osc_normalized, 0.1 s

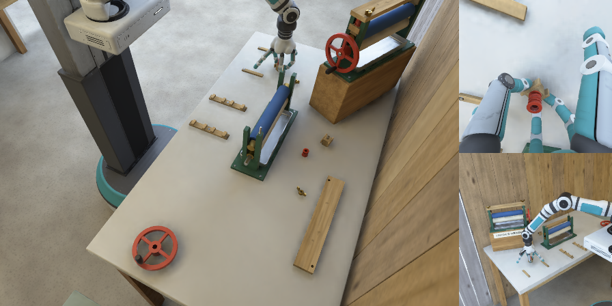R 571 402 27, -1 0 -100, 81 -58 -1, 28, tips 0 -23 146, 105 -34 136, 12 19 145, -11 19 146, -104 -34 136. Base. Camera 890 -725 928, -27 53 -80, 89 45 0

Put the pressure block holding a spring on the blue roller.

[0.000, 0.000, 0.000, 0.000, 0.000, 0.000, 0.83, 0.000, 0.000, 0.000, -0.009, 0.003, 0.005, 0.000, 0.000, 0.000, -0.005, -0.006, 0.000, 0.008, 0.003, 0.005, 0.000, 0.000, 0.000]
